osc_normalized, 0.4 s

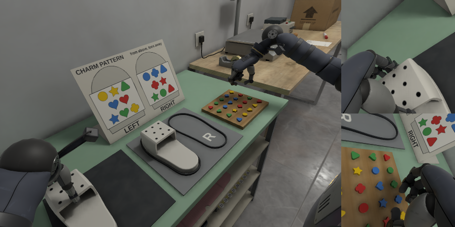R 522 -388 88, 0 1 -100, 63 78 1, 16, tips 17 25 106, 17 69 107, 6 43 74, -10 40 66, -21 39 60. L 565 343 90, 0 0 -100, -100 -7 0, 79, tips 17 -2 125, 21 -98 127, 4 -95 125, -13 -95 122, -28 -96 107. Camera 158 303 491, 64 -50 -58, -67 -74 -10

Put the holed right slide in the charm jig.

[0.000, 0.000, 0.000, 0.000, 0.000, 0.000, 0.67, 0.000, 0.000, 0.000, 0.000, 0.000, 0.000, 0.000, 0.000, 0.000, 0.000, 0.000, 0.000, 0.000, 0.000, 0.000, 0.009, -0.455, 0.241, 0.013, -0.040, -0.013, -0.34, -0.008, 0.001, 0.001, 0.000, 0.000, 0.000, 0.000, 0.000, 0.000, 0.000, 0.000, 0.000, 0.000, 0.000, 0.000]
